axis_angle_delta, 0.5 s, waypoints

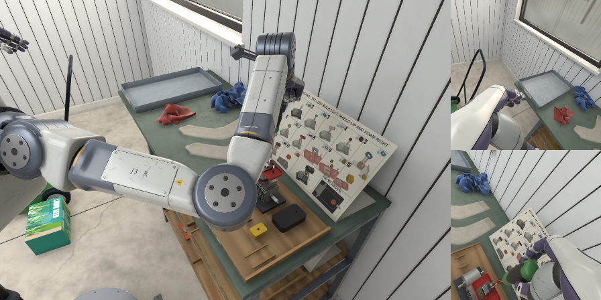R 446 -619 355, -1 0 -100, 95 -31 -1, 27, tips 14 26 124, 24 67 126, 7 67 125, -9 40 61, -21 39 55. L 518 273 437, 25 -72 -64, -91 -41 11, 96, tips 15 12 123, 21 -106 124, 4 -106 125, -13 -107 122, -28 -104 102. Camera -219 -630 739, 75 18 -63, 23 -97 0

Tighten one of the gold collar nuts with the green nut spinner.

right position: -0.1 -0.1 0.0; rotation: -0.01 -0.01 -1.00 63.7; gripper: 1.2; thumb: 0.1 0.7 -0.1; index: 0.0 -0.4 -0.1; middle: 0.0 -0.3 -0.1; ring: 0.0 0.0 -0.4; little: 0.0 0.0 -0.3
left position: 0.0 -0.1 0.0
